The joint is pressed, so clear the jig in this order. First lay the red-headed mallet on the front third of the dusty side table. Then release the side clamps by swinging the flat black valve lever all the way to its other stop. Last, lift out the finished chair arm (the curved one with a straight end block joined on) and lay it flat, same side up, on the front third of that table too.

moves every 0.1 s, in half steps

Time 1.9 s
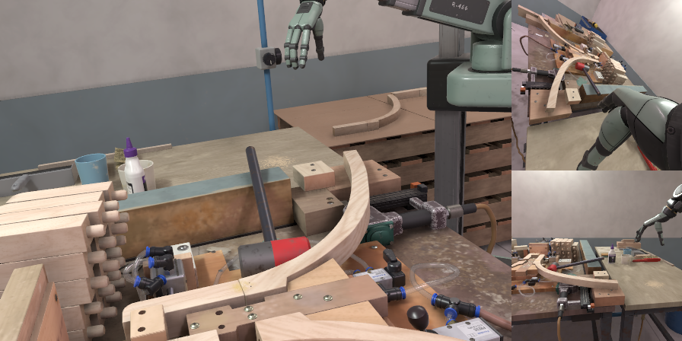C518 R531541566500600500448500414096t515488623i521606624m504606625r487607622e566498595

R500500498
R496502483500504502500t500503501i500497501m500496500r500496500
R489508458501510504500t500507501i500493501m500493500r500493500
R481516426501516506500t500510501i500490501m500490500r500490500
R474524395502524511500t500511500i500490500m500490500r500490500
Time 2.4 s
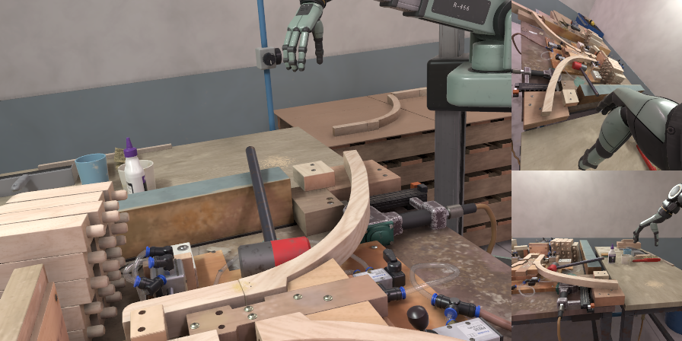C518 R530542560498600500444499417085t515497624i521596626m504597625r488597622e566499591

R468530373501528513500t500510500i500490500m500489500r500490500
R465532360501532515500t500505501i500498500m500498500r500494500
R464534356501532515500t501520500i500489500m500494500r500495500
R463532353501534515500t500503500i500498500m500498500r500499500
R463534353501532515500t500505500i500497500m500497500r500498500
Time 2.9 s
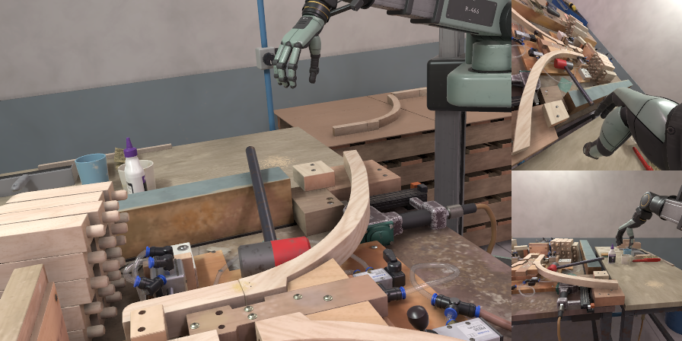C518 R523548536490599503429495430060t515512625i521586626m504589625r488589622e567505568

R463532351501534515500t499493500i500502500m500499500r500499500
R465534352501532515500i500501500
R465534352501534515500t500496499
R465534354501532515500
R463534353500532516500
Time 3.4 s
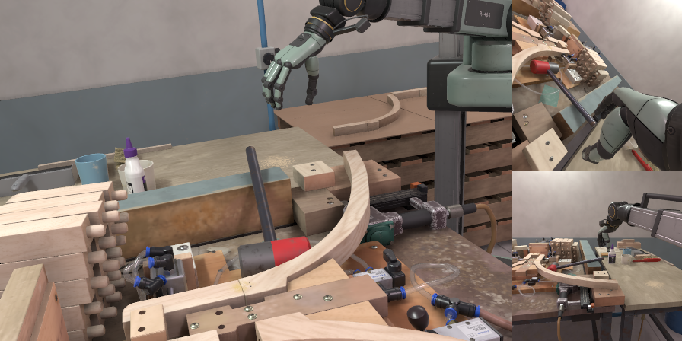C518 R516555509483598507416489447066t515507624i521587626m504588625r488588622e566511540

R463534353500532516500
R463534353501532515500
R463534351501532515500
R463532351501532515500
R465536354501532515500
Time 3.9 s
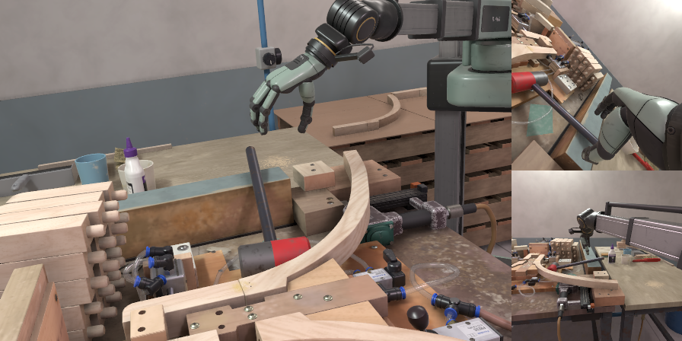C518 R509561482476596512408481465066t515506624i521587626m504588625r488588622e563518510

R464538356501530515500
R464546358501528513500
R463550360500524510500
R464558364500518508500
R465564368501514506500
